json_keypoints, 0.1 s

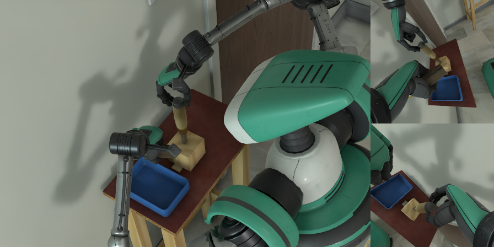R 472 -47 251, -17 -5 -98, 96 22 -17, 34, tips 15 22 124, 23 71 125, 6 71 125, -10 40 66, -22 39 59. L 424 117 223, 0 0 -100, -39 92 0, 0, tips 15 -41 123, 20 -52 124, 5 -47 123, -13 -47 122, -29 -48 108. Base. Camera -262 740 1493, 42 -46 -78, -80 -59 -9
{"right": {"points": [492.5, -41.1, 369.4, 446.5, -53.0, 256.0, 498.1, -41.3, 246.6], "thumb": [14.9, 22.5, 124.0], "index": [23.5, 71.4, 125.5], "middle": [6.0, 71.0, 125.3], "ring": [-9.9, 40.2, 65.8], "little": [-21.6, 39.0, 59.3]}, "left": {"points": [423.7, 116.4, 343.4, 420.0, 126.1, 223.4, 427.8, 107.7, 223.3], "thumb": [15.0, -41.2, 122.5], "index": [20.4, -51.6, 124.0], "middle": [4.8, -47.0, 123.2], "ring": [-12.5, -47.5, 121.9], "little": [-28.6, -48.3, 108.2]}, "base": [0.0, 0.0, 0.000]}

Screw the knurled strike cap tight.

{"right": {"points": [492.8, -41.2, 369.0, 447.6, -52.8, 255.4, 497.6, -41.5, 246.3], "thumb": [14.7, 25.0, 124.0], "index": [23.4, 68.4, 125.5], "middle": [6.0, 68.1, 125.3], "ring": [-10.0, 40.6, 65.0], "little": [-21.1, 39.3, 59.1]}, "left": {"points": [423.6, 116.4, 343.7, 419.9, 126.0, 223.7, 427.7, 107.6, 223.6], "thumb": [14.5, -51.4, 118.8], "index": [20.7, -45.1, 121.7], "middle": [4.4, -45.8, 122.5], "little": [-28.9, -48.0, 108.1]}}
